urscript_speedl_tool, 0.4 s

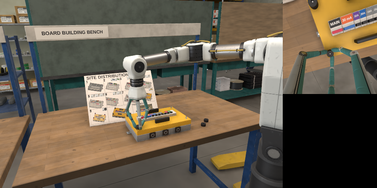R -27 423 815, 0 100 0, 89 0 -45, 20, tips 0 -16 199, 18 2 199, -6 13 198. Base. Camera 497, -1 30 95, 100 3 0

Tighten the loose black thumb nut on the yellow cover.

speedl(in_tool([0.002, 0.000, 0.000, 0.00, -0.01, 0.60]), a=5)
rq_move(225)
set_thumb([0.000, 0.007, -0.002])
set_index([-0.007, 0.014, 0.001])
set_middle([-0.001, -0.023, -0.007])
set_base([0.000, 0.000, 0.000])
